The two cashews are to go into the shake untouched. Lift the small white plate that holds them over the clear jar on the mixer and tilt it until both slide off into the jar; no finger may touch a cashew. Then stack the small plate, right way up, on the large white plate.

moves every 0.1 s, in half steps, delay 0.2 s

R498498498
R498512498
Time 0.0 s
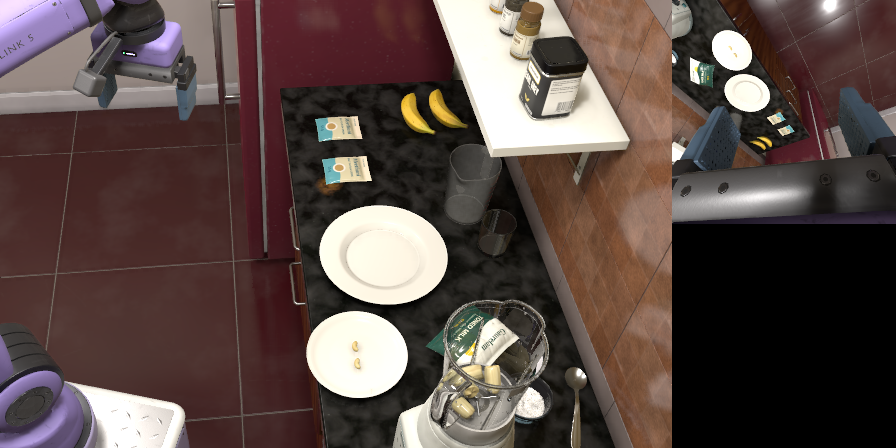C548 R448666448500600501402500519094e372648385

R500530500500498500500
R500556504500496500500
R502582506500494500500
R502598508500490500500
R504602510500486500500
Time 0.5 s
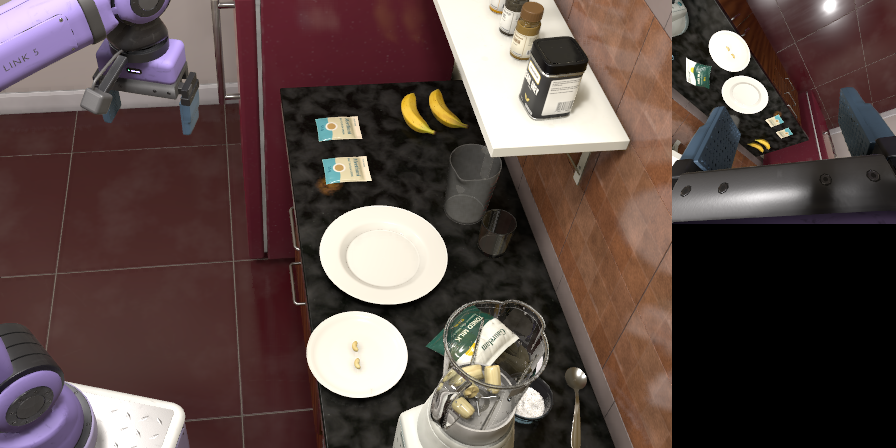C548 R448675449500600501401500517094e371649384

R504604510502486500500
R504606510502484500500
R504604512500482500500
R506606514500480500493
R508604512500482498500
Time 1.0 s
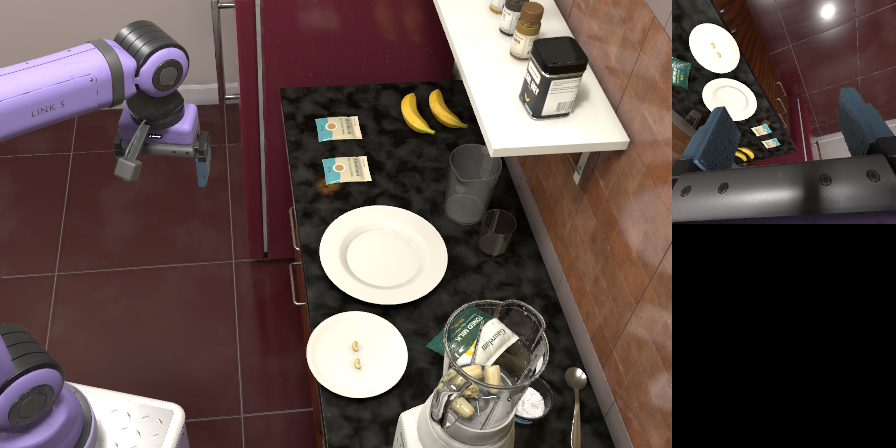C548 R450704452500600501400500504094e372649383

R510604512502480496490
R516602516502480492500
R527600519504478488490
R537594523505478482500
R545594527507480478490
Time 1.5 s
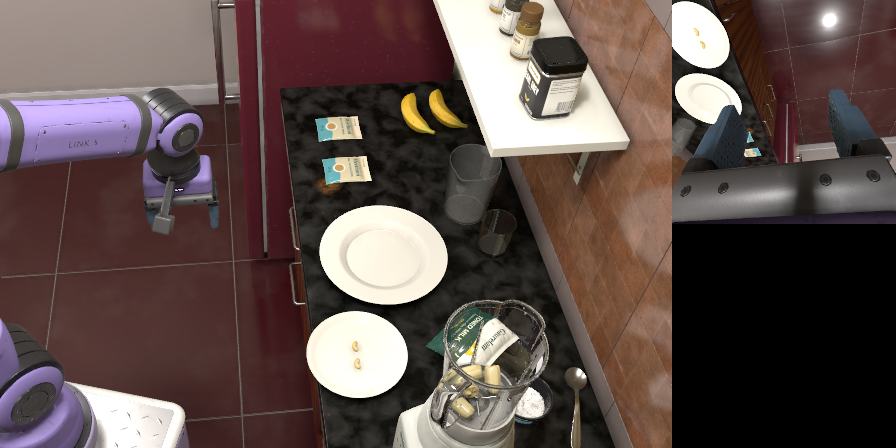C548 R454733457503600501401504486068e380646389

R545590529509482476500
R545590533509482474489
R545588535511482474500
R545590537511484474489
R535570527509490478500
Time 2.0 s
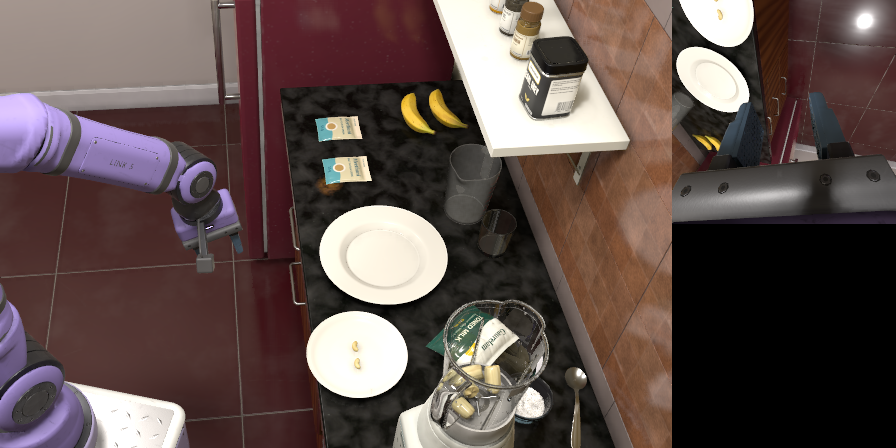C548 R466759465523597510408525469046e393645404

R519540517508496488500
R510520508504498492500
R508514504502500494500
R508516506504498494500
R508516506504498494500
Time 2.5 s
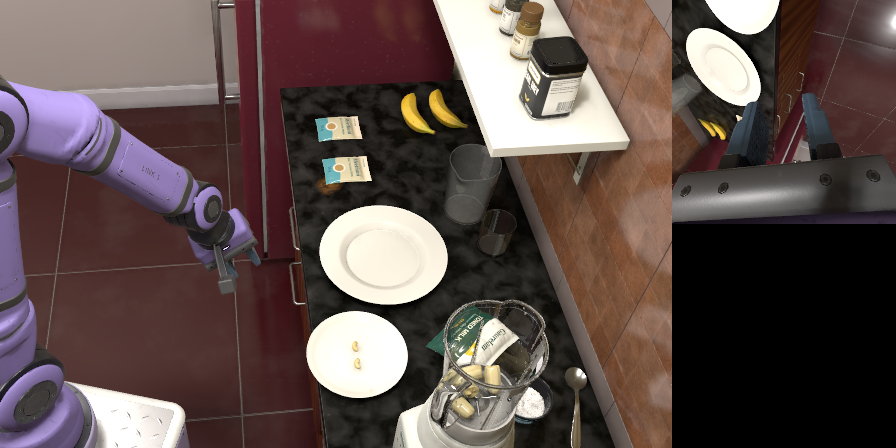C548 R473773471536592518415540465035e405647419

R506516506502500494500
R506518506502500494500
R508518506502498494500
R508516504504498494487
R508520504504500494500
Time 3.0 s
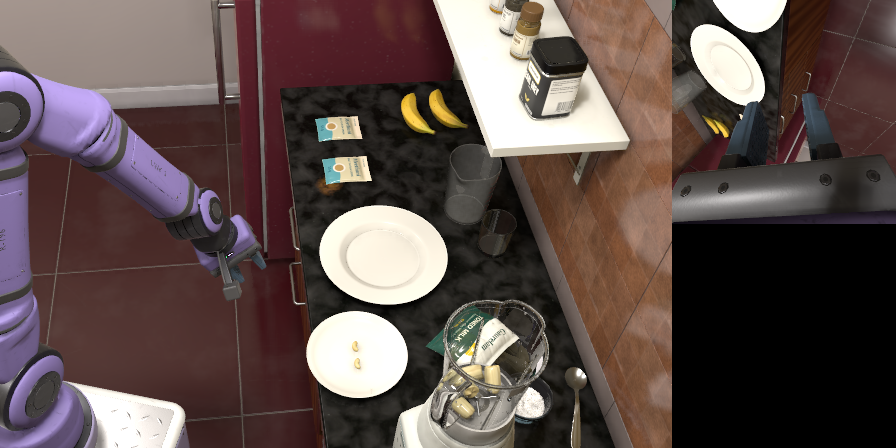C548 R475779473540589520418545465035e407648428

R510522506504502492500
R514522506504502490500
R514524506504500490500
R514526506504500490500
R512526506504502490500e490538576
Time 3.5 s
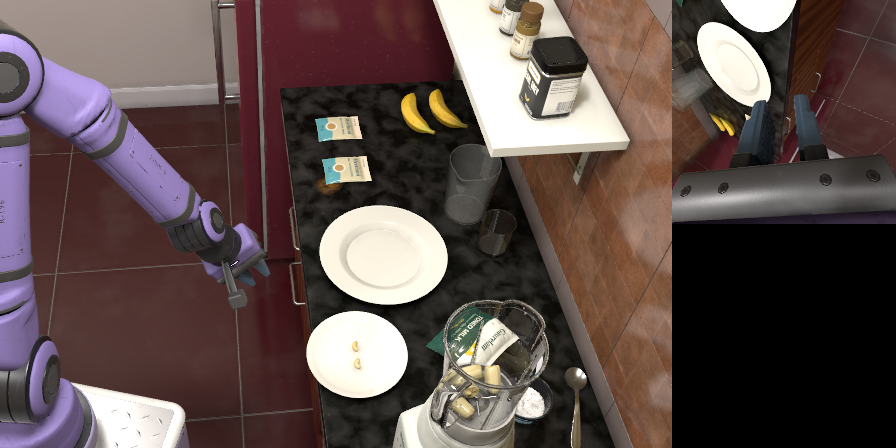C548 R479785475546586523421552467022e401654449

R514530506504504490496e496546578
R524548503506508484500e503572608
R532566503509510478500e512598630
R538572495509514474500e524612625
R538570487507520472500e527616611
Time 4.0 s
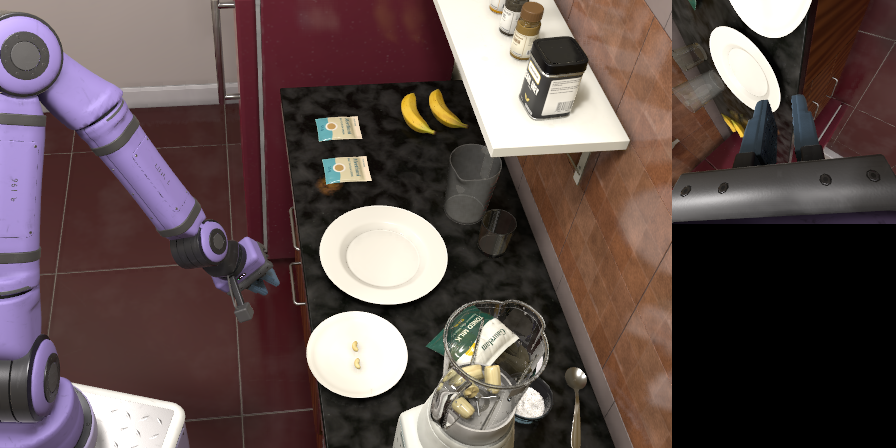C548 R484796477557578525427562472018e399667473

R533570477505526474500e515626604
R527568467503528474500e499640602
R519566459503528478500e492638586
R511570456502530484500
R503562460500526490500
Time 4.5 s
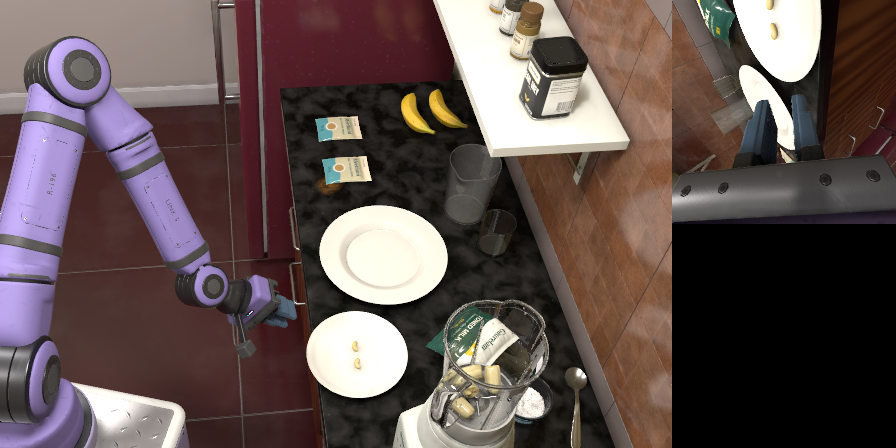C548 R493815472578561514440579490018e404700503

R497546466500520496500
R495526478500512500500
R498508492500506500500
R498500498
hold
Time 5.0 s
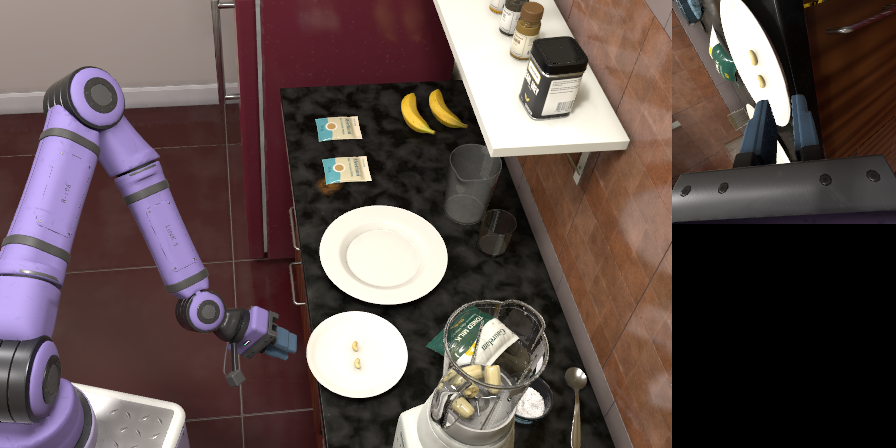C548 R494828464583556499444583501018e404724515

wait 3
R498496498
hold
hold
R502498500
R508504502
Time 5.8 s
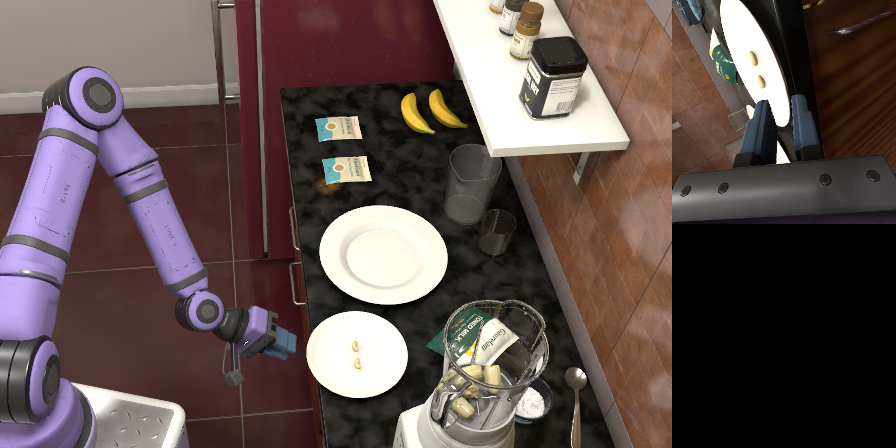C548 R494828464583556499444583501018e403724515

R514512504
R520518505
R522520505
R526516505
R526512503
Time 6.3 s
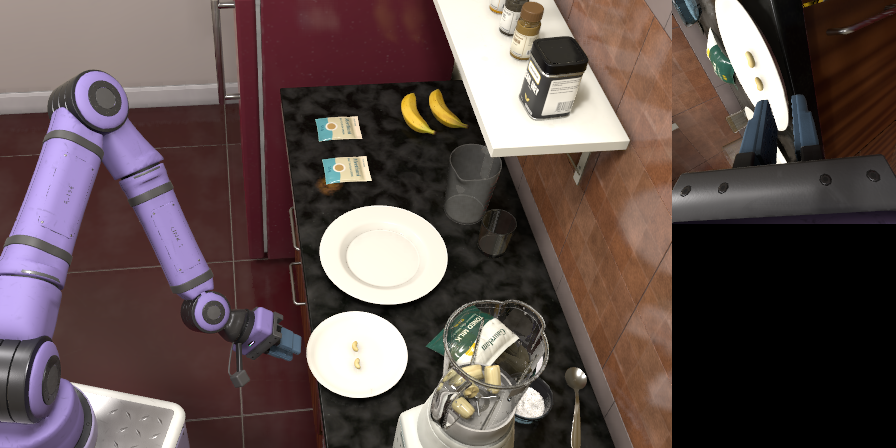C548 R497830465583556499444583501018e405727515

R526506501
R526504499
R522502499
R516500498
hold
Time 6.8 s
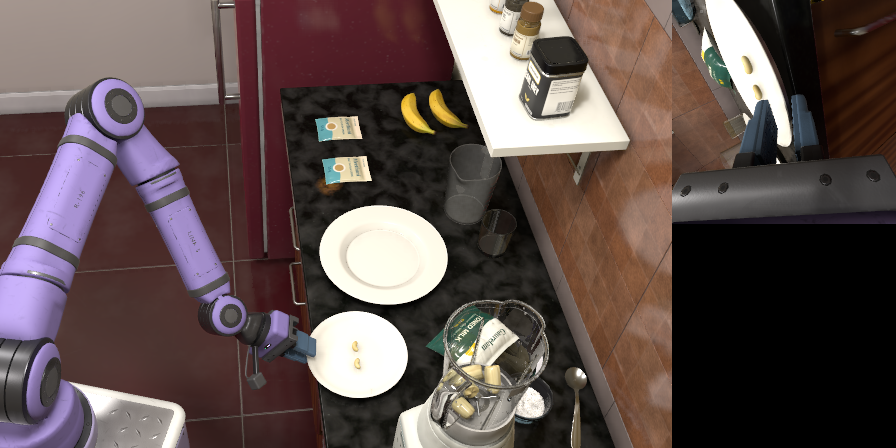C548 R504834466583556499444583501018e412730515

hold
R500498500500500500482
hold
hold
R498498498
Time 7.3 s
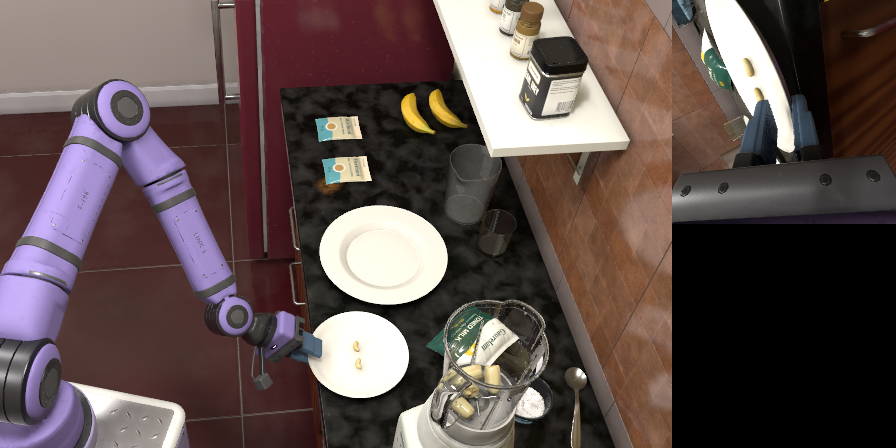C548 R506834466583556499444583501018e414731515

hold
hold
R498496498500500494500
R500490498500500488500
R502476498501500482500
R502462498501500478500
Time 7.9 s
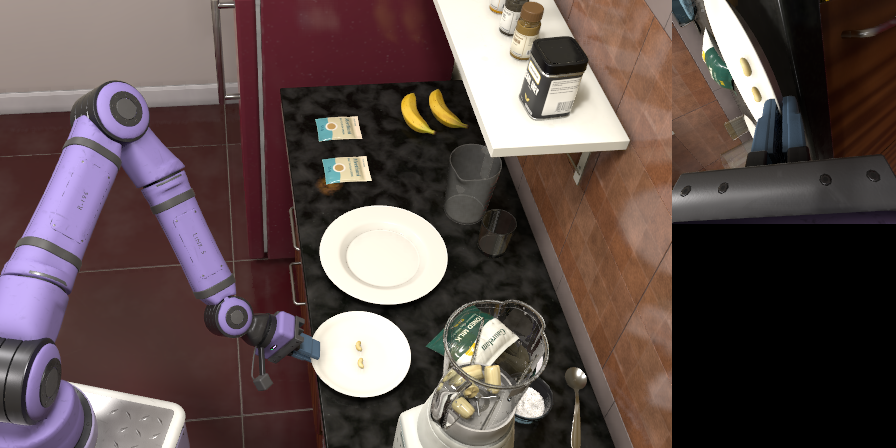C548 R506834466584554499446584500004e413732516

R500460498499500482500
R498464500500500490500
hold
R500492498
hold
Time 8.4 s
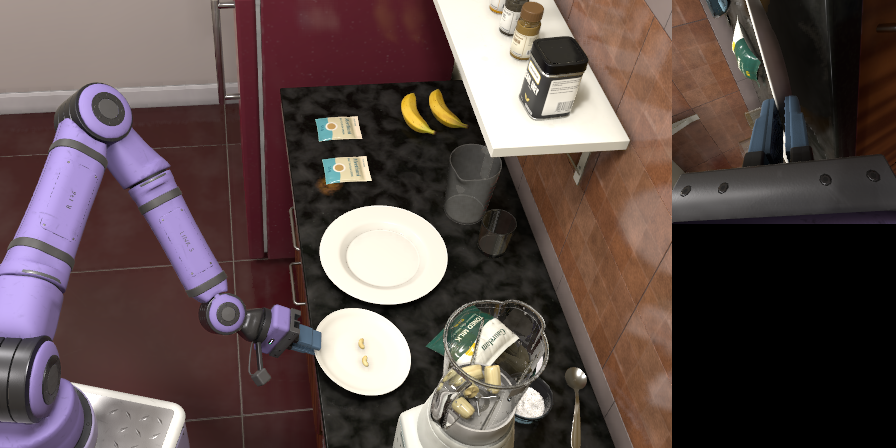C548 R507826466590543499457590501007e405735518

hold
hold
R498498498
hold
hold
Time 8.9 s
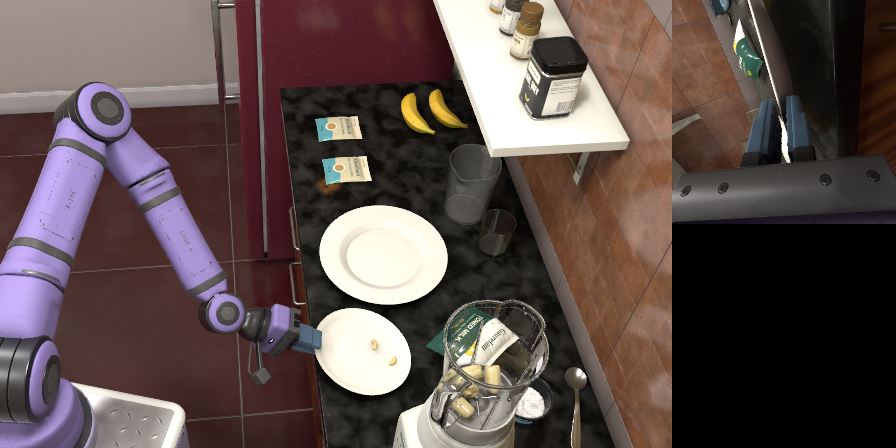C548 R507826466590543499457590501010e404735518

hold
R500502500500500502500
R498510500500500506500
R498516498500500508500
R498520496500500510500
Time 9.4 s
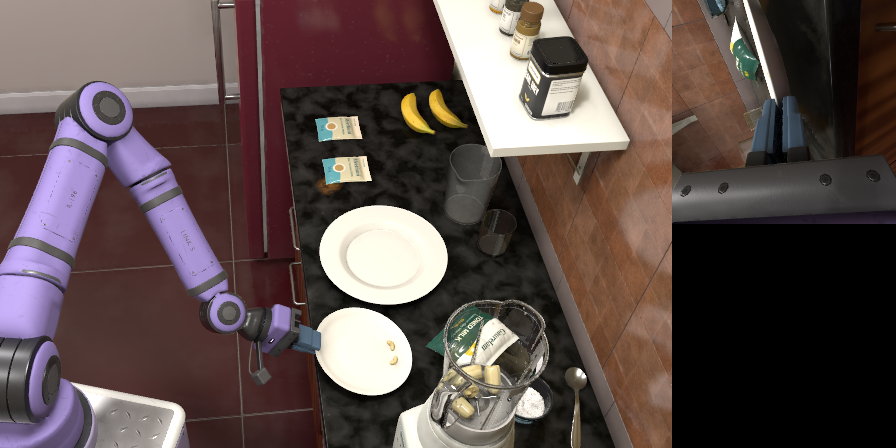C548 R507827466589545499455589501004e405734517

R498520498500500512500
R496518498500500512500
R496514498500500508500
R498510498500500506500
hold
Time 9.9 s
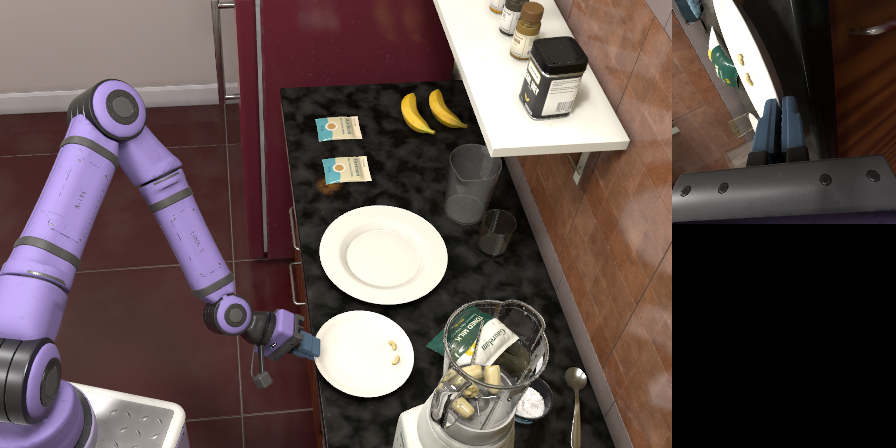C548 R506833466584554499446584501003e412731516

R500500498500500502515
hold
hold
hold
hold
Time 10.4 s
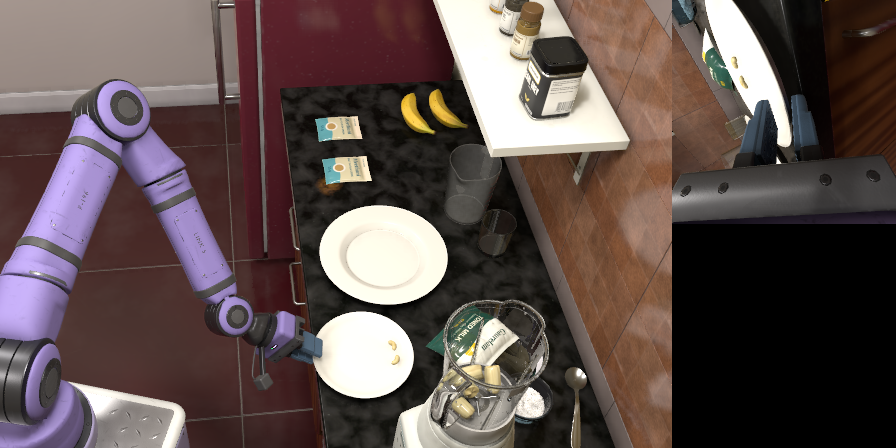C548 R507834466583556499444583501018e414731515

hold
R506498500
R512500498
R514500498
R510500498
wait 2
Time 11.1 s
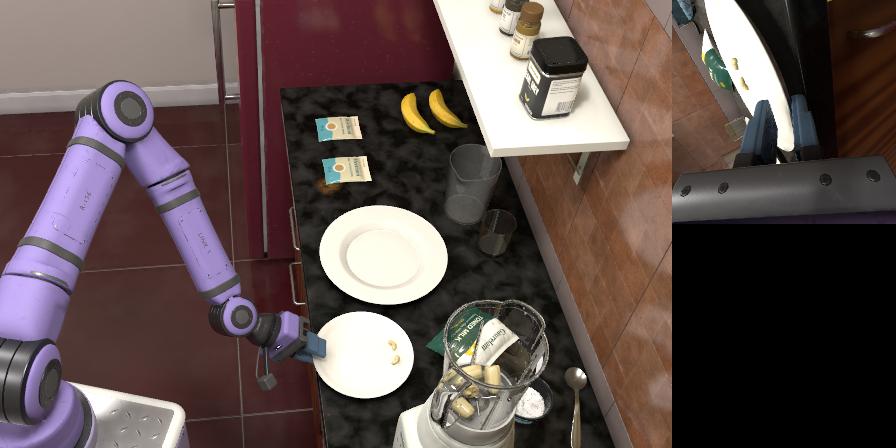C548 R509834466583556499444583501018e415731515

R500496498500500500482
hold
hold
hold
hold
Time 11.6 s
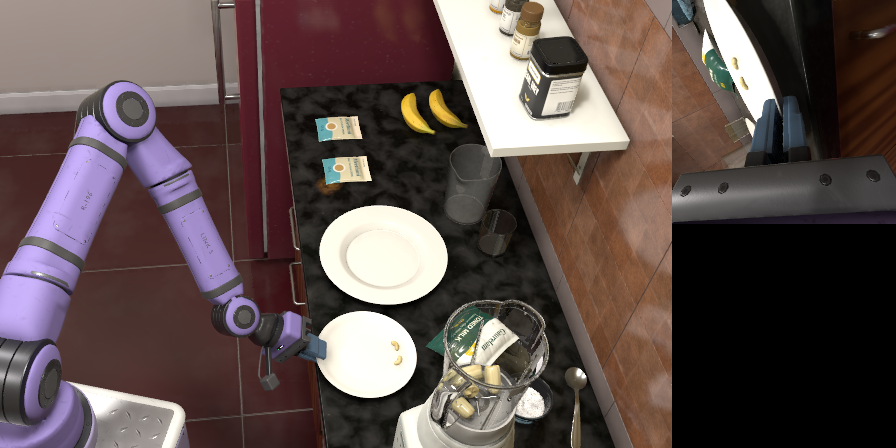C548 R510834466583556499444583501004e416731515

hold
R500496498500500494500
R500492498500500488500
R500476500499500480500
R500462500499500478500
R500460498499500482500
R500464498
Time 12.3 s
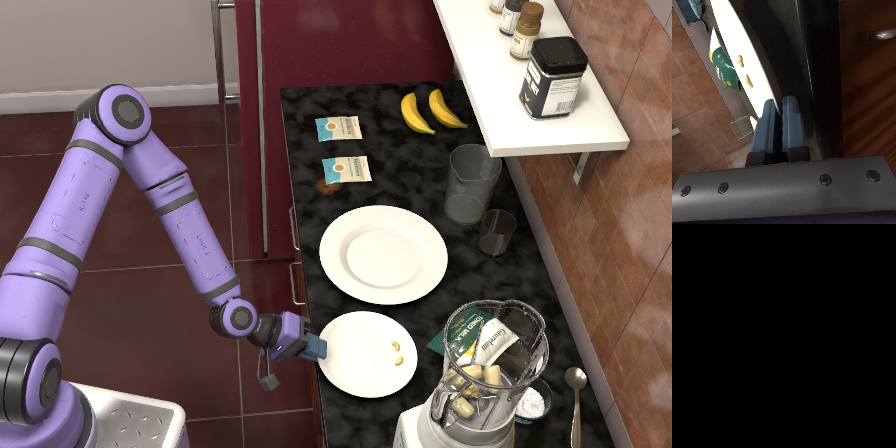C548 R510832466586550499450586500004e412735517

R498476500
R498488498502500496500
hold
R500498498500500496500
hold
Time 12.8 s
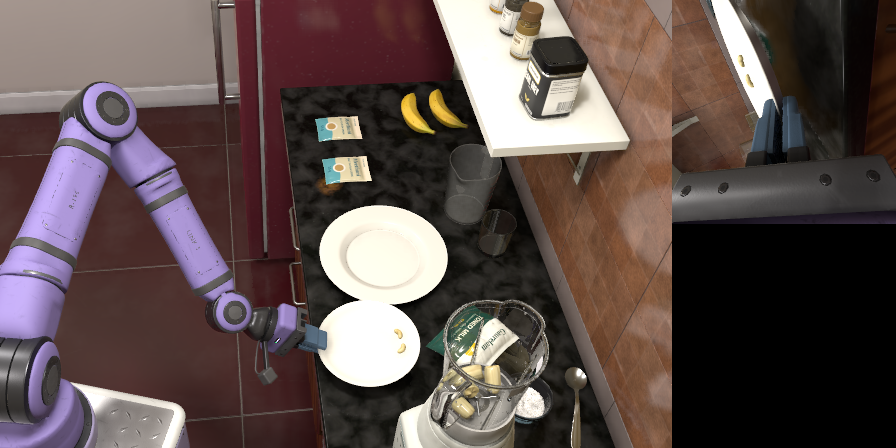C548 R510826466590544499456590501004e407734517

R498494498
R500480498
R500464496
R502444494500498498500
R502426492
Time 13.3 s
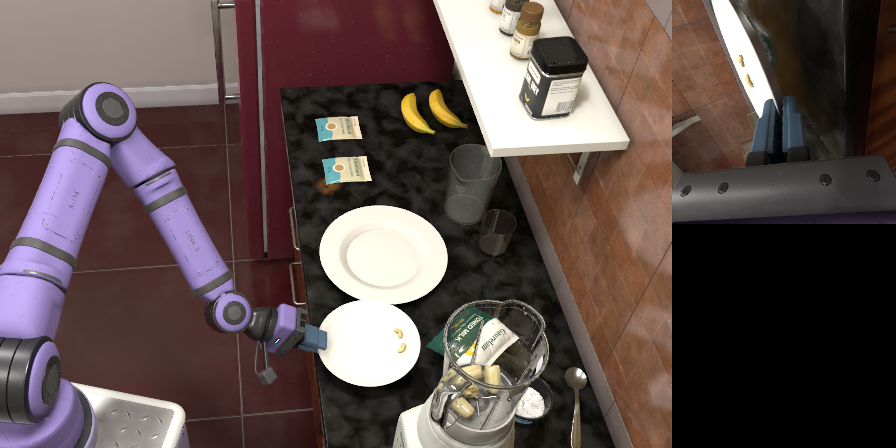C548 R510825466590543498457590501004e407734517

R506408490502498500500
R506398490502496500500
R506388488502494500500
R504388488500494498500e490378428
R508386484500494498500e486382422
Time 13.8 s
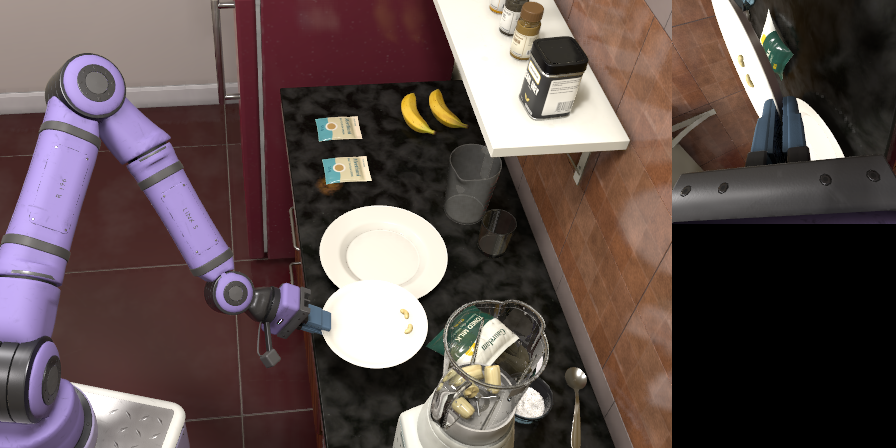C548 R511804464589545501455589500004e406711509

R508388486500492498500e476398423
R506388486500492496500e468404417
R506386486502494496500e463408409
R508386486502494496500e461414403
R508386488500492496500e459424399
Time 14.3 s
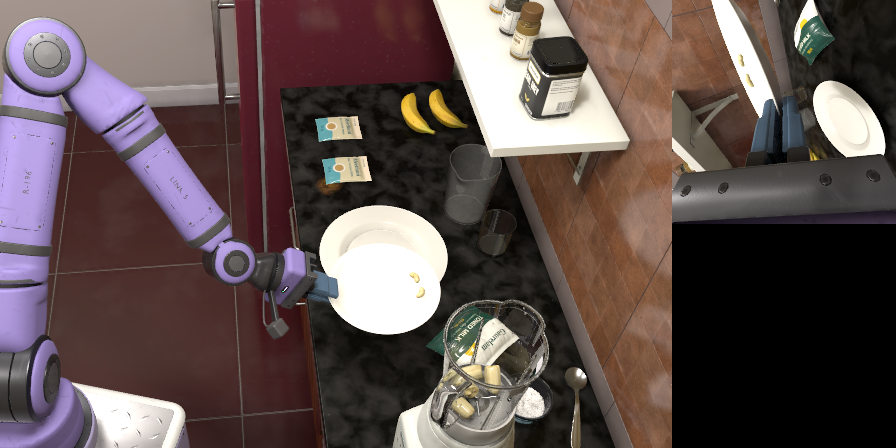C548 R513775460588546507454589496004e401679486

R506386488500492496500e457432395
R508384486502494496500e459438391
R513390478502494496500e469448393
R521390469502492496500e481454389
R531406455502494496500e501462392
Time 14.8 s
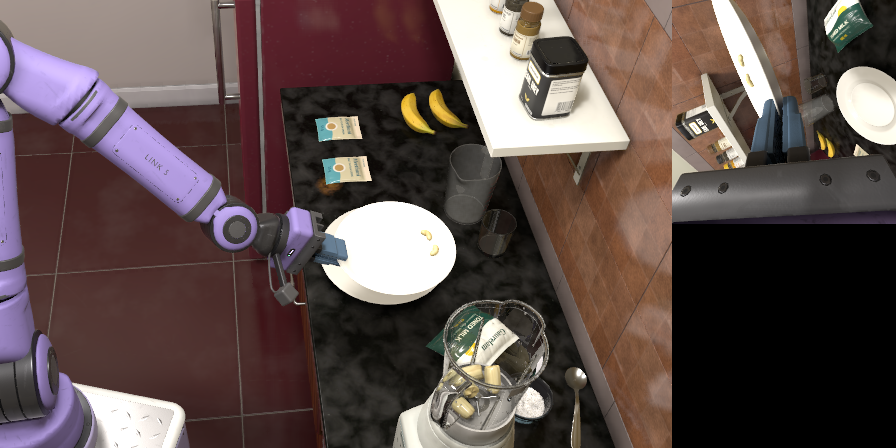C548 R515745457588546513454589494004e390657456

R542418441500496496500e519470393
R554442430e539478407
R556462428e550486419
R542482447e540492443
R523492469e525498469
